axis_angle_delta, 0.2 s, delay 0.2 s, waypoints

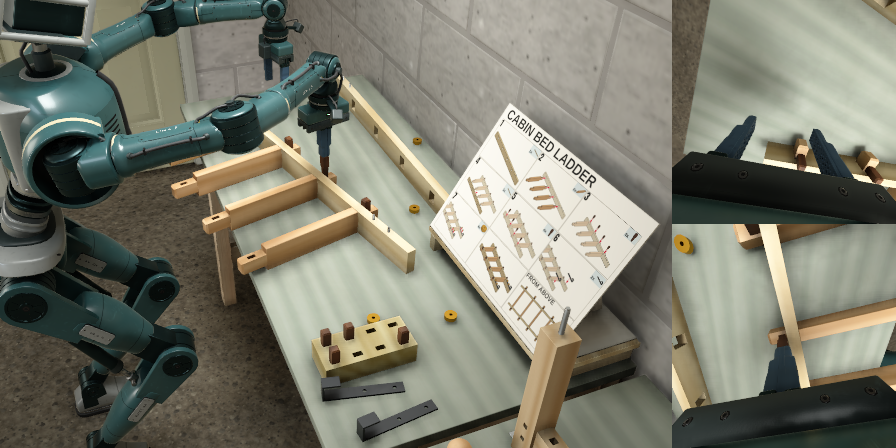R 583 -106 118, 0 0 -100, -97 -23 0, 0. L 584 292 114, -4 -1 -100, 23 -97 0, 75. Base. Camera 122 -1430 964, 28 75 -60, 94 -35 0

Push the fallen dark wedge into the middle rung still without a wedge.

right position: 0.1 -0.1 -3.9; rotation: 0.28 -0.96 0.03 0.5; gripper: 0.0
left position: 0.0 0.0 0.0; rotation: 0.39 0.37 -0.84 0.5
base: 0.0 0.0 0.0
